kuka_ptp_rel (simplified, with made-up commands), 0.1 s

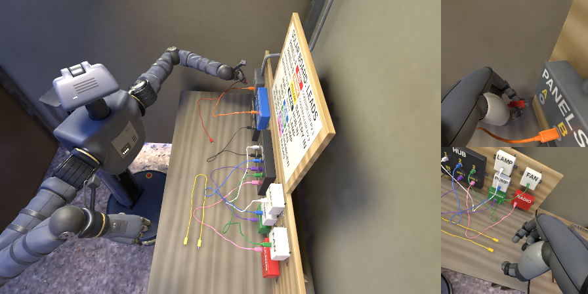R joints 143 84 -102 122 -68 82 -146, 387 -286 363, -7 25 -97, 96 26 0, 24, tips 15 20 125, 15 74 125, 7 43 74, -10 40 66, -21 39 60. L joints 114 98 -110 107 -143 89 -42, 434 674 199, 57 27 -78, 43 -90 1, 0, tips 13 -36 125, 16 -58 126, 6 -45 63, -10 -43 56, -22 -42 51. Torso joints 639. Base. Camera 670 -405 1116, -17 53 -83, 93 37 5

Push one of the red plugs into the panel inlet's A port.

R: GRIP(23.4)
L: PTP_REL {A1 -0.09, A2 -0.25, A3 -0.10, A4 -0.28, A5 0.03, A6 -0.16, A7 0.15}
L: GRIP(0.0)
